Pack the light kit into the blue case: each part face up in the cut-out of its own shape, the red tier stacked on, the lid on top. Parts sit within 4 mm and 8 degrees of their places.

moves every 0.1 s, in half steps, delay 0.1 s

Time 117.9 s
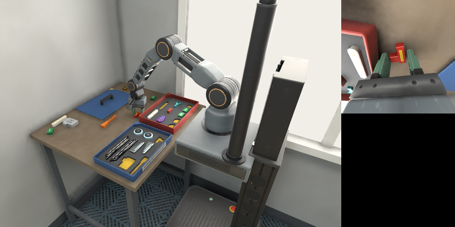C534 R453696538500600500401500516042e498582504

hold
R500500500500500500466
R500498500
R500486500
R502470498
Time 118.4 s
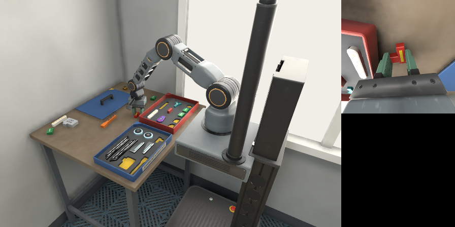C534 R453695538499600500401500516033e499581504

R505450493
R508436487500502500500
R520444469500506500500
R533462445500510498500
R547482421500514498500
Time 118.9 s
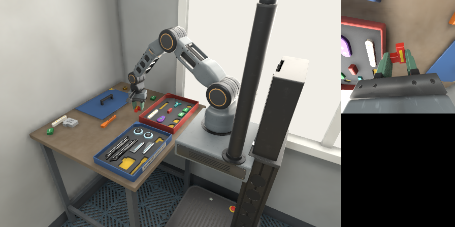C534 R457682532499600500402499519033e504567498

R559496405500518500500
R566500396498518500500
R567500391498518500500
R567500389500520500500
R567500389500520498500
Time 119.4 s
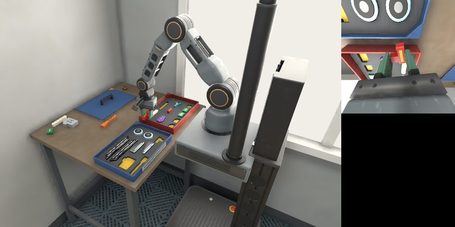C534 R473680504499600500407499536033e510554484

R562502398498518498500
R556504409498516500500
R544512429500512500500
R529520451500508500500
R514518474
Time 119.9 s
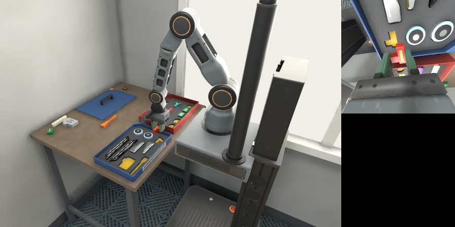C534 R488682480500600501413499549033e511551473

R505508491498502498500
hold
R500500500500500500500
hold
hold
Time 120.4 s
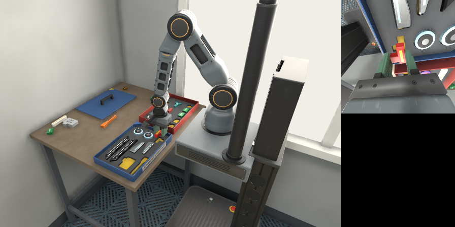C534 R489683478500600500414500550033e510551472

hold
R498506502
R496512503
R496522501
R498528500
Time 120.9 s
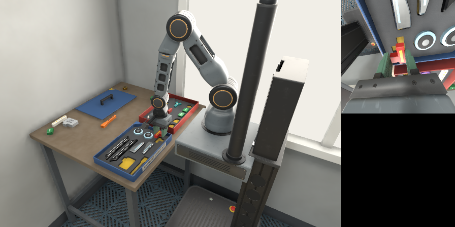C534 R489686478500600500414500550033e507553473

R500528500
R500524500
R500518500
R500512500
R502508500
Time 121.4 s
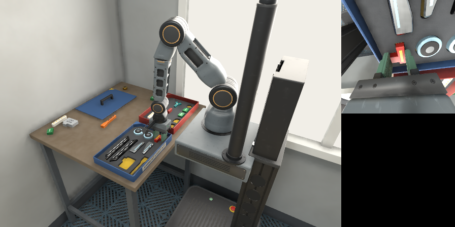C534 R489692478500600500414500550033e502558475

R500506500
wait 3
R502500500500500500510
R500500500500500500507
hold
hold
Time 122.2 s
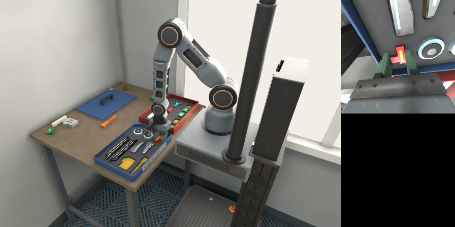C534 R489693478500600500414500550033e501559475

hold
hold
R502494500
R502482500
R494466503
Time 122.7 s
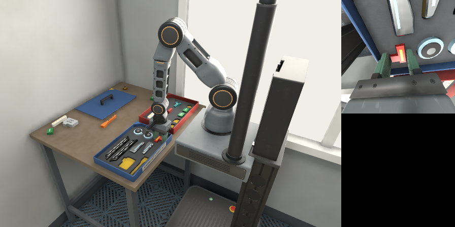C534 R489690478500600500414500550040e503557474

R483452508
R466458519500498500490
R444476532
R421490543500498498500
R402498552500498500500
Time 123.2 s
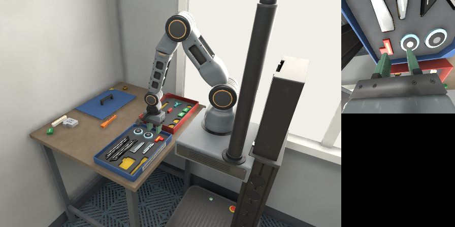C534 R474683486500600500413500549036e507554476

R393500558500496500500
R391500560500496500500
R389500560
R391500560500498502500
R391500560500496502500
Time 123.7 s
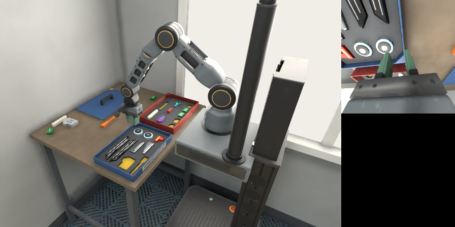C534 R443683504501600499411501546030e496567483

R389500560500496502500
R395502557
R403508554500498500500
R419514544502496500500
R442524530
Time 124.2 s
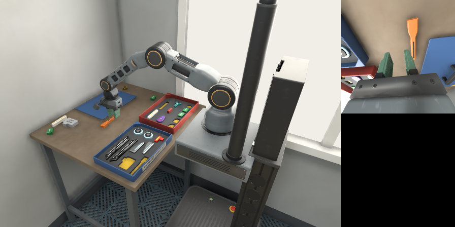C534 R419685517501600499410501544030e486591490

R464522519
R483512508500500502500
R494504503
hold
hold
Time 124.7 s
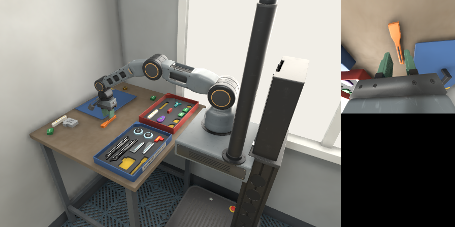C534 R414688520501600500410501543030e484600491

hold
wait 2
R498508500500500502500
R496516499
R496526499
R498534500
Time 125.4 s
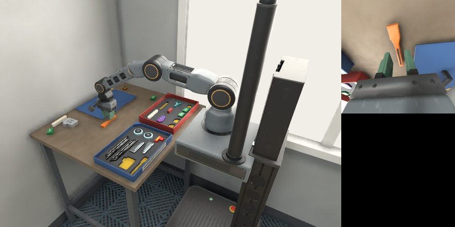C534 R414691520500600500410500543030e484603491

R500530500
R500518500500500500470
R500508500
hold
hold
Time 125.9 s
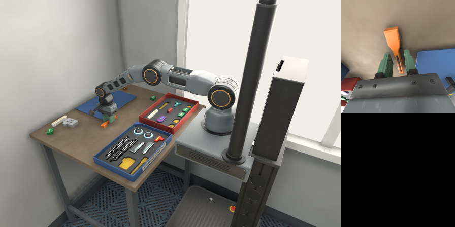C534 R414696520500600500410500543024e483607491

hold
hold
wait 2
R500498500
R500488500
R502472500
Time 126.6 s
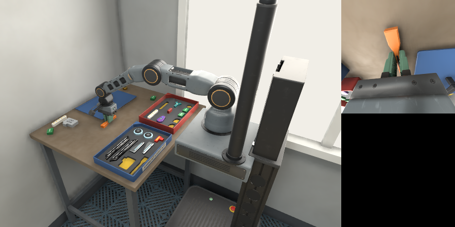C534 R414695520500600500410500543011e483606491

R505450491500492500500
R511436480500480500500
R523442462500462500500
R533462447500446498500
R543482431500432498500
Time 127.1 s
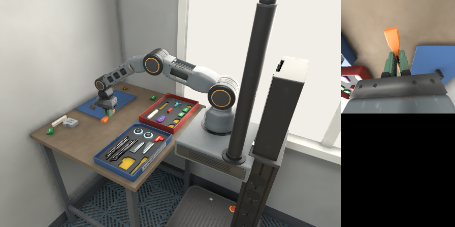C534 R417682514499600500403499523011e486587487

R549494420498420500500
R553498416498414500500
R552500414500414498500
R550500414500414498500
R551500416500414500500
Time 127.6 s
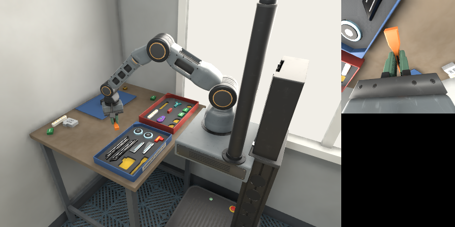C534 R432680489500600500420500440011e491571476

R553500416498414500500
R553498416498414498500
R551498416500414498500
R550500414500414500500
R552500414500414500500
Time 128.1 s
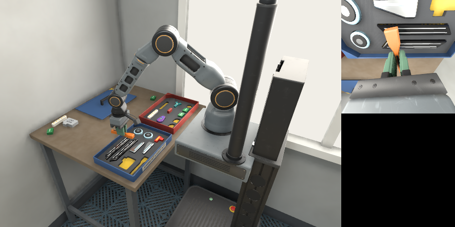C534 R447680465500600500491500400011e497562463

R553500416500414500500
R553500416498414498500
R551500418498416498500
R548502423500420500500
R543504429500428500500
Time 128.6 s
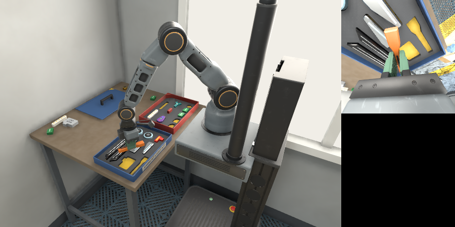C534 R459680444501600500561499421011e502557450

R533512445498446498500
R523518464498464498500
R512514482500480500500
R503506493500492500500
R500502498
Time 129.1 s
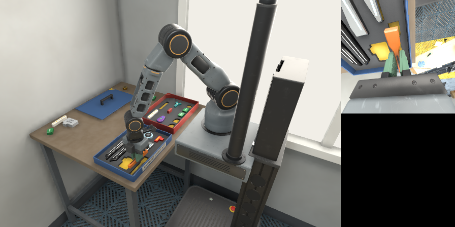C534 R466683433501600500587499450011e503558445

hold
hold
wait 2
R502506502500500502500
R502512502
R502522500500502502500
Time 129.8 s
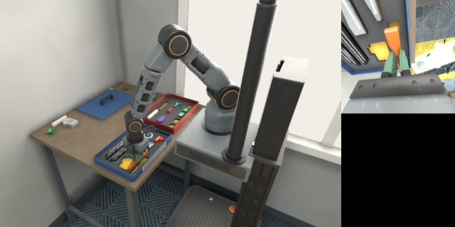C534 R466684433500600500587500450011e502559444

R500530500
R500528500
R500522502
R500518500
R500514500
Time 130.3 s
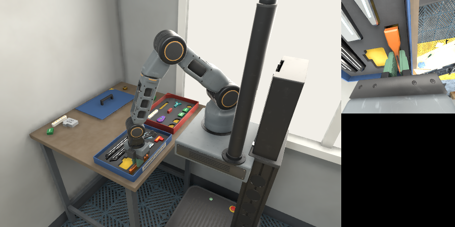C534 R466691433500600500586500450011e498564443

R500508500
R500504500
hold
R500502500
hold
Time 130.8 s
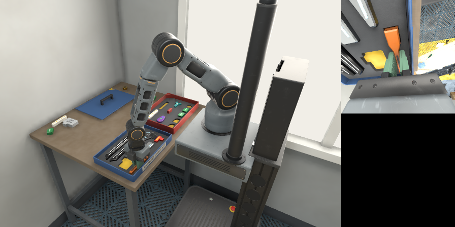C534 R466693433500600500586500450011e497565443

hold
R500500500500500500510
R500500500500500500507
hold
hold
hold
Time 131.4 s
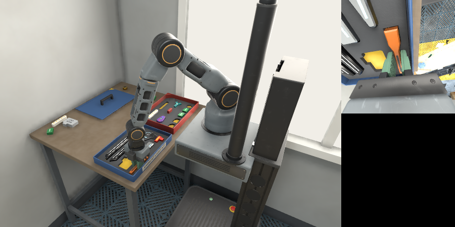C534 R466693433500600500586500450018e497565443

hold
R500498500
R500488500
R500476502
R493460509
R482452517500498500512
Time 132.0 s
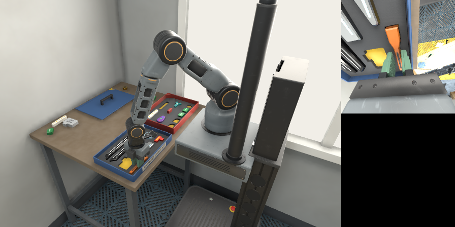C534 R466688433500600500586500450018e500561444

R464464531
R446482548
R430494564500498498500
R418498574500496498500
R412500579500496500500
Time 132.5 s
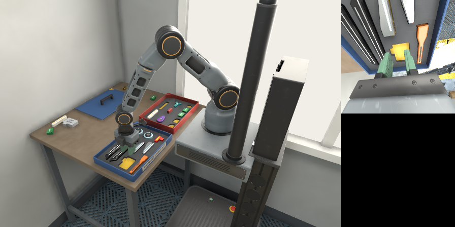C534 R450683448501600499588499452030e496563454

R411500581500496502500
R411500583502496502500
R411500583502496500500
R411500581
R412500579500498502500
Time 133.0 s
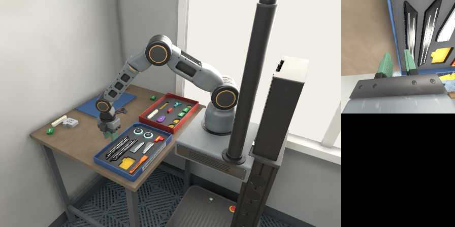C534 R425683471501600500589499455030e487576467

R425502567500496502500
R439502555
R457500538
R475500522
R489500510
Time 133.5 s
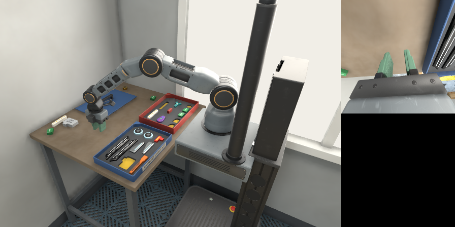C534 R410683485501600499590499456030e482589473

hold
hold
hold
R500500498500498500500
hold
B506500500
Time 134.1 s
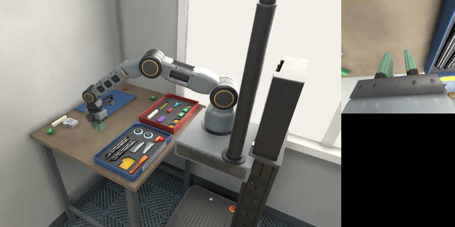C534 R410683485500600500590499457030e482590473

B517500500
B529500500
B540500500
B549500500
B555500500
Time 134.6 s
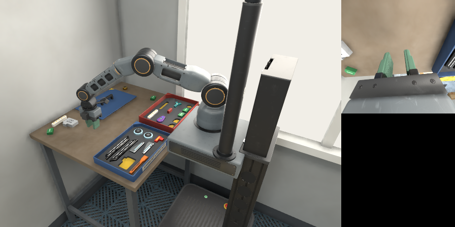C534 R397683492500600500590500457030e466589482

B560500500
B563500500
B563500500
B560500500
B555500500
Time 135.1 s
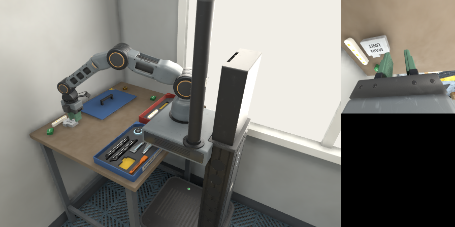C534 R368683509500600500590499457030e437590499

B548500500
B539500500
R502498500 B528500500
B516500500
hold
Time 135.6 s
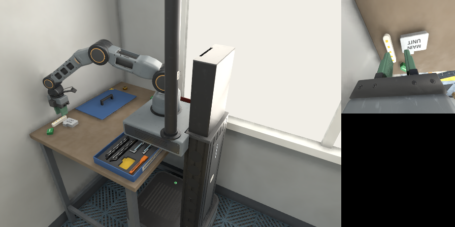C534 R349683520501600499590499457030e420590509

hold
hold
hold
hold
hold
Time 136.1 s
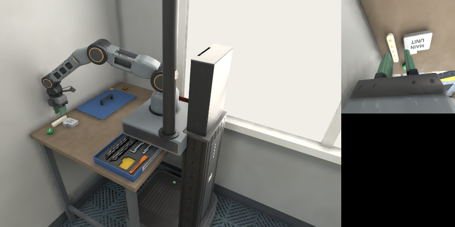C534 R349683520500600500590499457030e420589509

hold
hold
R496506503
R493514507
R490526512500502500500
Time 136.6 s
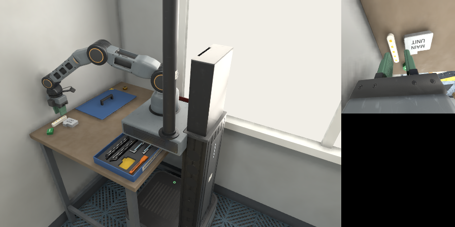C534 R348685521500600500590499457030e420591509

R486536514
R489542510
R495540505
R498530502
R498518502500500502470
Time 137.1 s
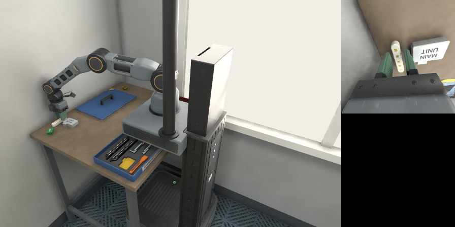C534 R346695523501600500590499456030e417602510

hold
hold
hold
hold
hold
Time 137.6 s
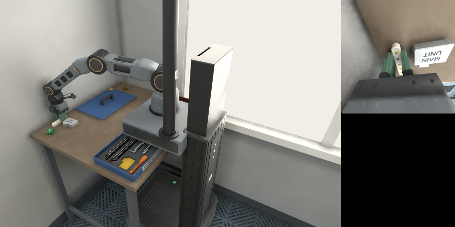C534 R346696523500600500590500456017e417602510

hold
R500488500
R502474500
R512452502
R525438509500502498500
R549442515
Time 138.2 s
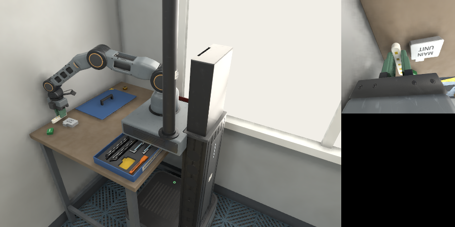C534 R348686524500600500590500456017e420592511

R572460522
R593478529
R610492535500502500500
R618498536
R618500538
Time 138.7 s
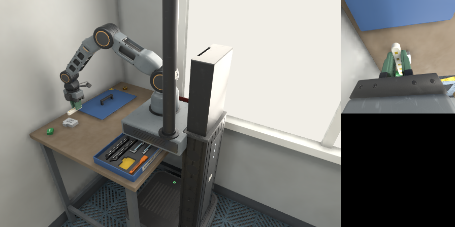C534 R375680531499600500589500455017e432569515

R618500538500502498500
R618500538
R618500538
R618502536
R618502536502502498500
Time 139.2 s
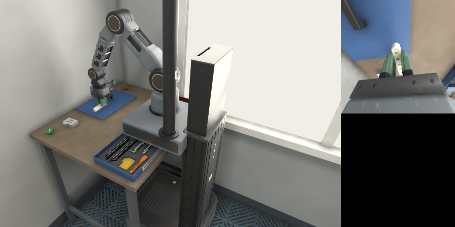C534 R408680541500600499589500454017e447557521

R618500538
R618500538500502500500
R618500538
R618500538
R619500540
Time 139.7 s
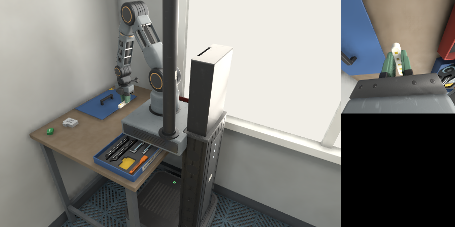C534 R445680551499600499588500452017e463550529

R619502540500502498500
R618502538
R619500540502502498500
R618500538
R612500535
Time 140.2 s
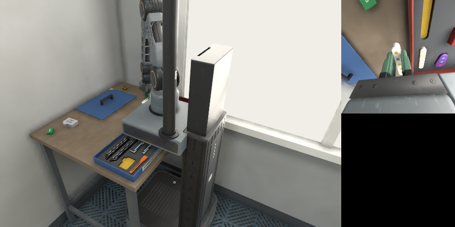C534 R474680560499600499587500451017e482548536

R600502532
R576504526
R551506519500502498500
R528504512
R511502507
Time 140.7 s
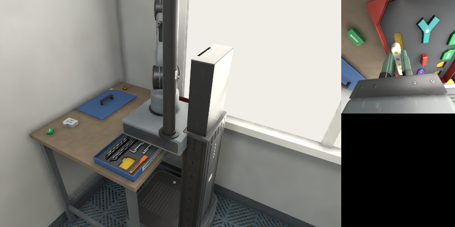C534 R492680565500600499587500450017e493550540

hold
hold
hold
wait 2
R500508500500500502500
R500516498
